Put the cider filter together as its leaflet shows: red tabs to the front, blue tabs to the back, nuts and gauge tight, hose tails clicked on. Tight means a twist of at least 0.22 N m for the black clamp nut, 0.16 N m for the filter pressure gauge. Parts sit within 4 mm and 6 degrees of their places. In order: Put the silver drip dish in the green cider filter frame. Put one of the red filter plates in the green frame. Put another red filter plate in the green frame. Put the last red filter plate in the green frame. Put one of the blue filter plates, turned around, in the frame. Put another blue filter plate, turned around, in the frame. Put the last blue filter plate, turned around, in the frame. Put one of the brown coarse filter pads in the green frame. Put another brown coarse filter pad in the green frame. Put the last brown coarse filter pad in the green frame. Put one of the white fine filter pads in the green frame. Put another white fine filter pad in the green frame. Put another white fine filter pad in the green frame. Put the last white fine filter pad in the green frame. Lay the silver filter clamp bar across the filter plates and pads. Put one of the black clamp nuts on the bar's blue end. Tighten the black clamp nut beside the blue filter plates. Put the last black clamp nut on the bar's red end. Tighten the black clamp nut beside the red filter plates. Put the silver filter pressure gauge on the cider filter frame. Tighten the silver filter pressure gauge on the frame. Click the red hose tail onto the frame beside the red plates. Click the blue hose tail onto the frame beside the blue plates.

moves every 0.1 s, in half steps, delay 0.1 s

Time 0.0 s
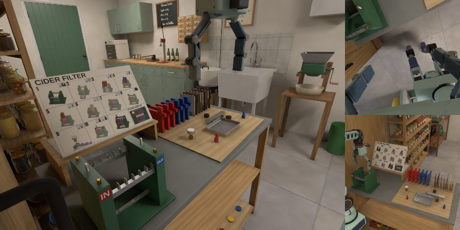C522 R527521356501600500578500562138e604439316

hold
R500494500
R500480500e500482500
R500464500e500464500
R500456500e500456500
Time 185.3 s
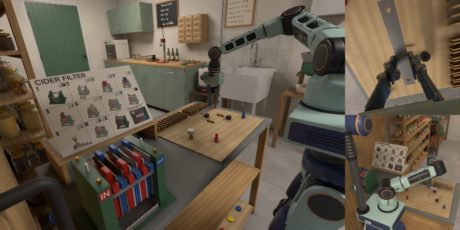C522 R551588497501600501424500565029e627485470

R431462394e451468489
R431464394e449470488
R433466395498502499500e444472486
R433464395e438474484
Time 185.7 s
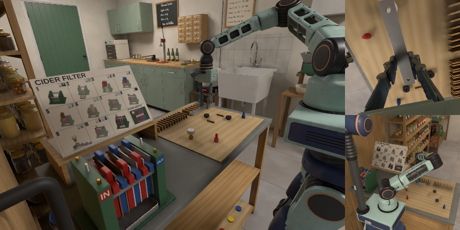C522 R536580474500600501425500566029e616478467

R433464395e435478481
R433464395e431478478
R433466395e430482476
R433464395497500501500e427484471
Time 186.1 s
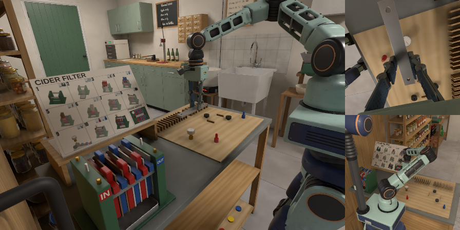C522 R521572451501600501425500567029e601473462

R433466395497502501500e426486468
R433464395e424488463
R434464397e423492459
R435466395e422496454
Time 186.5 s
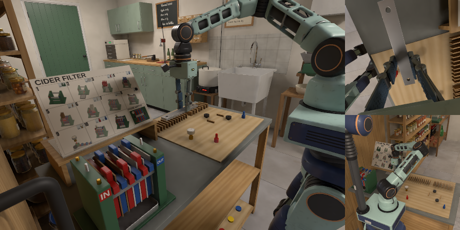C522 R506564428501600500426501567029e584470454

R435466395e424498449
R433466395497502501500e422500442
R433466395e423504438
R434470397e424508434
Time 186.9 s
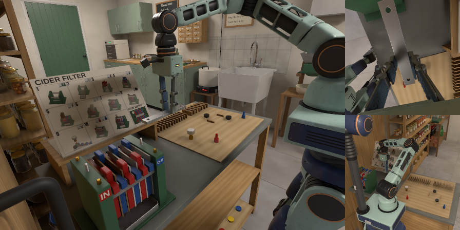C522 R492557405501600500427501568029e566470441

R436476398e428512431
R439482403e433516428
R440486405e436520423
R441494408499502502500e441526422
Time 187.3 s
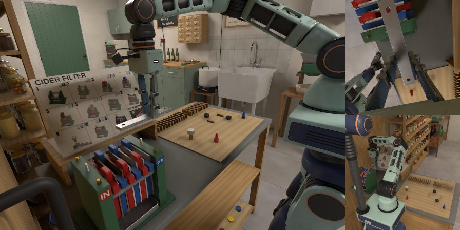C522 R478552383502600500427502568029e551474425

R444504411e443532421
R448518418e451536424
R457530432e460538435
R472540457
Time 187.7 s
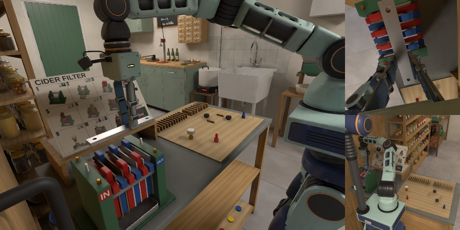C522 R466555364502600499427502569029e539482408

R486544483
R496526499499500502500
R499508502
hold
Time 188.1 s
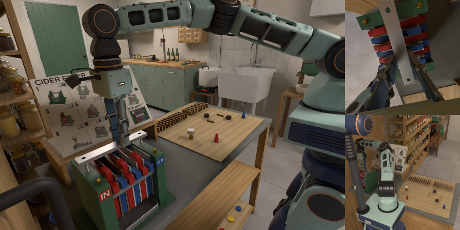C522 R463562360501600500427501569029e538485406

hold
R501506503
R503512503502502501500
R503510505
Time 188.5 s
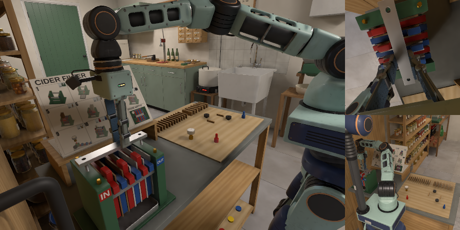C522 R464563360501600500428500569029e538486406

R501504504500500500500
R497500501
R496500499
R497500495
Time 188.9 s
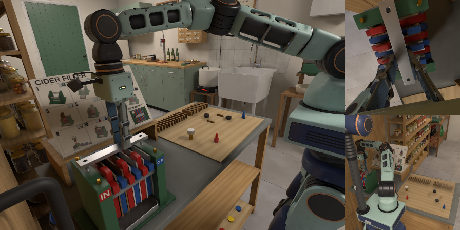C522 R463564360501600500427501569029e537486406

R501500496
R504498499
R506498502
R501500503
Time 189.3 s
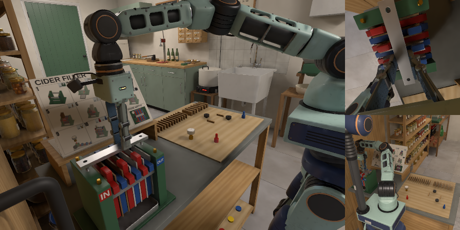C522 R464564360501600500428500569029e538485406

R497502501
R498506499
R498508499
R500510500
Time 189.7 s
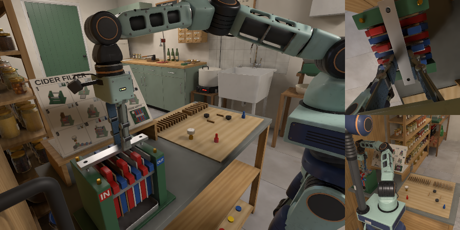C522 R464565360501600500428500569029e537486406

R500512500
hold
hold
hold
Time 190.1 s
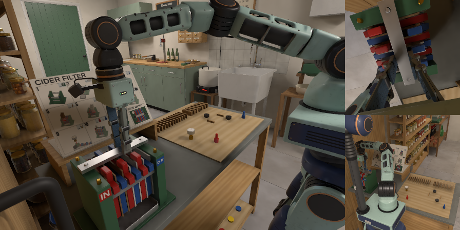C522 R464567360501600500428500569029e537487406

R500500500500500500531
hold
hold
hold
hold
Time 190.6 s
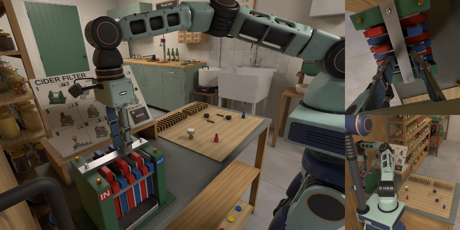C522 R464567360501600500428500569055e537487406

hold
hold
hold
R502476501
R506454508
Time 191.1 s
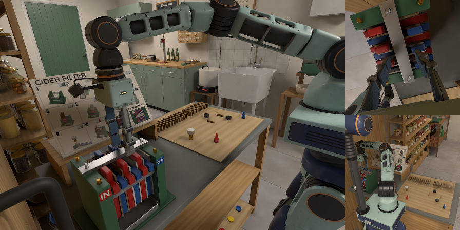C522 R464565360501600500428501569060e537486406

R520446542500502500500e526466538
R540454578500504500500e543458575
R553472603500504500500e556458593
R558492613498504499500e564464596
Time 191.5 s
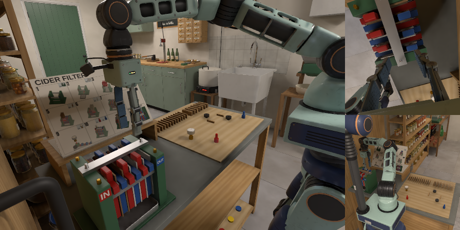C522 R471556375500600501429499571060e546477420

R562506616499504497500e570472591
R562514616501506498500e570480583
R561520618501506498500e572486577
R560522616e572492571
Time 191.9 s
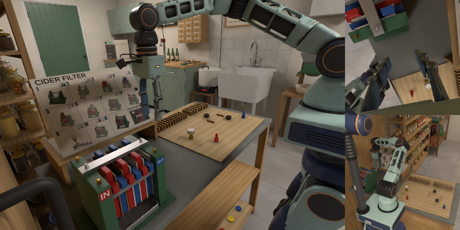C522 R485558400500600500432500573060e562472439

R560524616501504498500e572494563
R560524616501506498500e574496557
R562524616e573500553
R560526616501504498500e573504548
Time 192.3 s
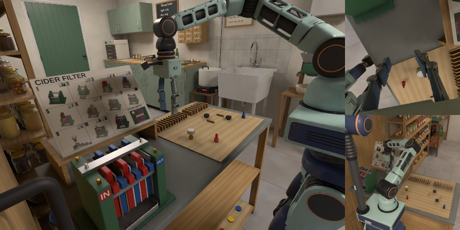C522 R498563426500600500434500575060e579471452

R560526614501506498500e570508543
R560524614e570508537
R560524616500504500500e567512534
R558526613500506500500e564516531
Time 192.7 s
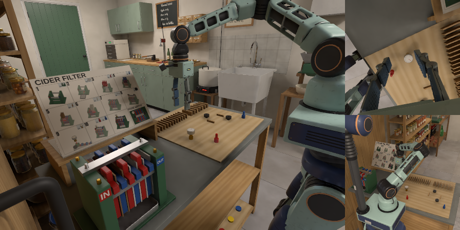C522 R511569451500600499437501577060e595473461

R558526613e560518528
R560524616503504499500e557520525
R561524618503506499500e552522521
R562526616e548526520
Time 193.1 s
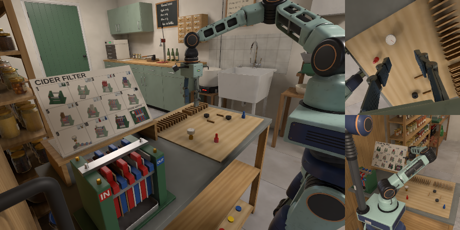C522 R524574476500600500440501580060e607478466

R559528611500504500500e542530520
R556530608502506501500e534530517
R553534603e529534515
R554536601503504499500e522538516
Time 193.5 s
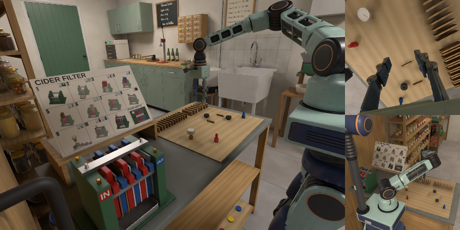C522 R537581499500600499442501582060e615485470

R548538593500504500500e514540515
R545544588502504501500e510544516
R541554576503504499500
R534560563503504499500
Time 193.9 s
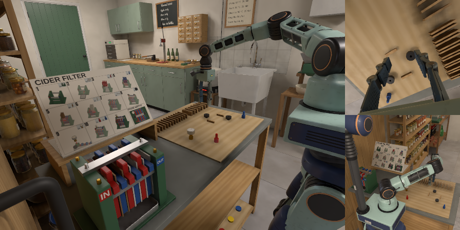C522 R547591518501600499445501583060e617496474

R518558537
R505550516
R499530504
hold
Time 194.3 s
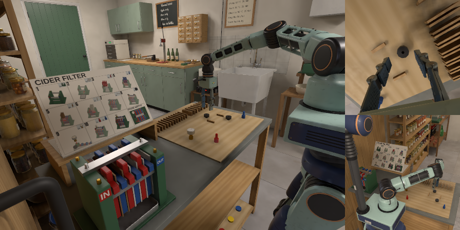C522 R550601524501600499445501584060e616502475

hold
hold
R500512500
R500528500
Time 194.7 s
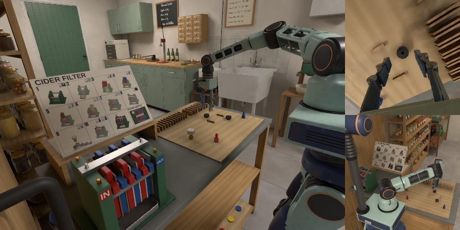C522 R550602524501600500445501584060e616502475

R498538499e501528503
R498542499
R500536500
R500530500
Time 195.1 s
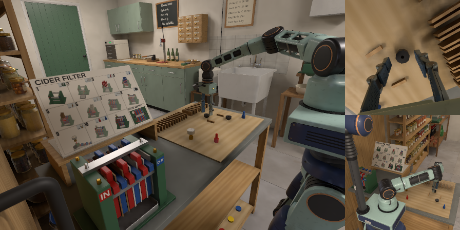C522 R549611524501600499445501584060e615508476

R500516500
R500506500
hold
hold
R500500500499500502460
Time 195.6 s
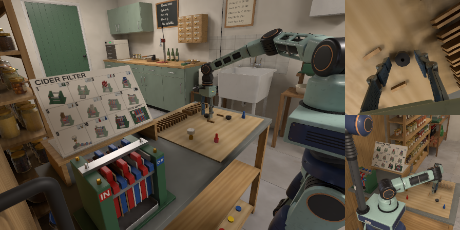C522 R549613524501600500445501584060e615509476

R500500500499500502460
R500500500500500500460
R498500499500500500460
R500500500500500500465
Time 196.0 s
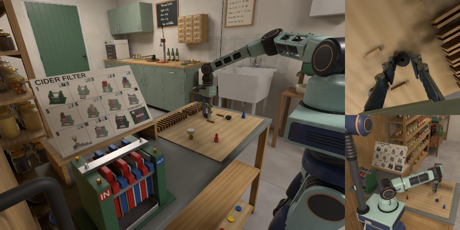C522 R549613524500600499445500584035e615509476

hold
hold
hold
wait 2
R500476500
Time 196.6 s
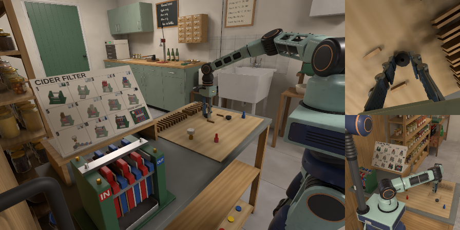C522 R549613524500600499445500584034e615509476

R497452495500498500500
R485432468500486500500
R469428438500470500500e509448492
R455430412501460498500e501448490
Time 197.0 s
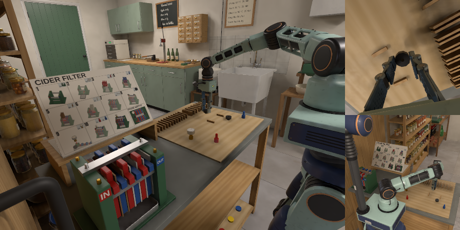C522 R546600517500600501436499577034e617499475

R449444398498456499500e493454489
R443452388496452499500e485456487
R446456386496452499500e478466489
R444456386498454499500e472472489
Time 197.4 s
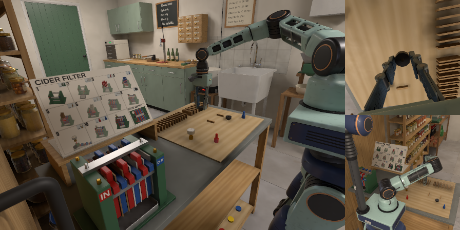C522 R535588493500600500414500551034e615489472

R442458385498454499500e466474487
R442458385498452499500e461474485
R443458388498452499500e456480486
R444458386498452499500e450484484
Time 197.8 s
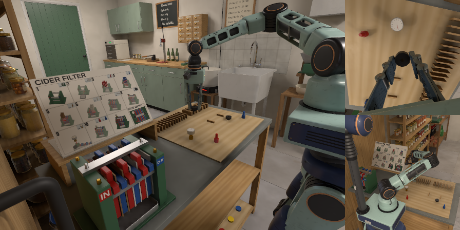C522 R522579469501600500401501517034e606484469

R444460386498454499500e445482481
R443458383498454499500e440486479
R444460386497454501500e436492477
R443460388497454501500e433492472
